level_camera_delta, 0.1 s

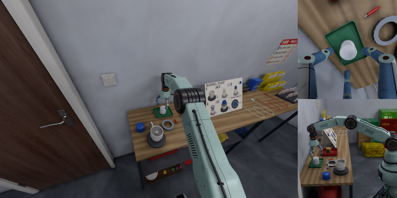R 129 575 654, 0 100 -1, -69 -1 -73, 78, tips 0 -47 147, 41 23 146, -41 23 146. Base. Camera 677, 0 62 78, 100 0 0

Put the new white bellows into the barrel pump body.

R500524499500500500501t500500500i500500500m500500500 B500500500
